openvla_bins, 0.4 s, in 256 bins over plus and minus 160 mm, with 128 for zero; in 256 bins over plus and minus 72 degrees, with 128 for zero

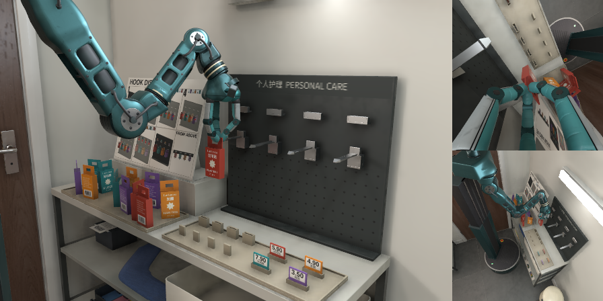R -18 -37 991, -4 98 18, -98 -8 20, 0, tips 0 -7 151, 9 5 152, -6 4 152. Base. Camera 427, 0 -98 -21

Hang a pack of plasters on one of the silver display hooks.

148 121 150 128 128 127 0 128 128 128 128 128 128 128 128 128 128 128 128
